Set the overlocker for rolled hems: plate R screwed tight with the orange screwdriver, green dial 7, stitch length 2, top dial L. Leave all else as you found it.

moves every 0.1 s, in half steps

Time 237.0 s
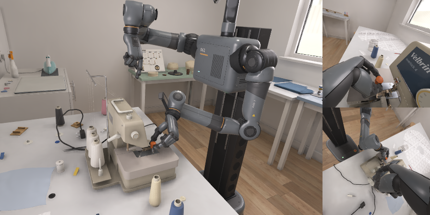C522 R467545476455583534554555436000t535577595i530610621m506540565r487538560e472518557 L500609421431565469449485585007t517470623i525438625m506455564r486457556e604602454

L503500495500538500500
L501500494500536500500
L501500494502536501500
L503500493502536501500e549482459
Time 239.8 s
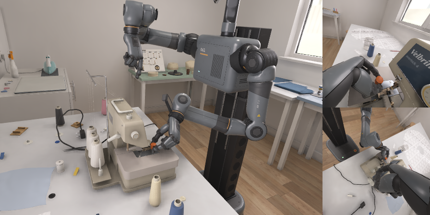C522 R467545476455583534554555436000t535577595i530610621m506540565r487538560e472518557 L500610421428564475456485589007t517470623i525439624m506455564r486457556e607602455

L497496505500478500500
L499490502
L501488498500498500500
L501490498500500500500e497498492
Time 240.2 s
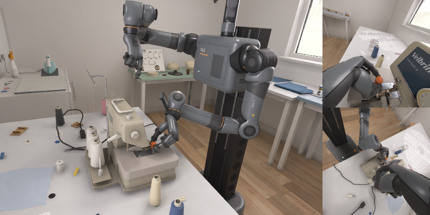C522 R466545476455583534554555436000t535577595i530610621m506540565r487538560e472518557 L500609422432564466445485582007t516470623i525439624m506455564r486457556e603603458

L500496496500510500500e513498482
L501498489500520500500
L503500484500530500500
L504500482500536500500
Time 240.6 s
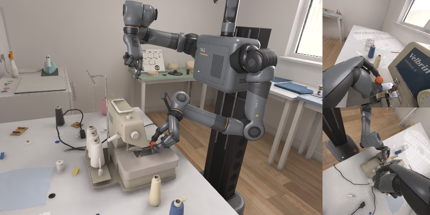C522 R466545476455583534554555436000t535577595i530610621m506540565r487538560e472518557 L500609420428565475456485589007t516470623i525439624m506455564r486457556e608602453

L505500480500540500500
L503498479500542500500e555480451
L502498479500544500500e553474446
L502498479500544500500e550470447
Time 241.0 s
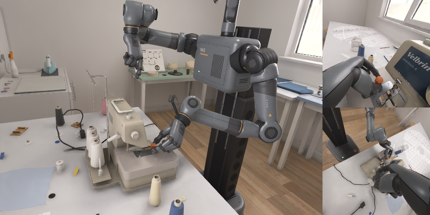C522 R466545476455583534554555436000t535577595i530610621m506540565r487538560e472518557 L501609416424565498485486598007t516470623i525439624m506455564r486457556e620598443

L502498479502540501500e545468448
L501498480502536501500
L501496485500532500500
L501498489500526500500
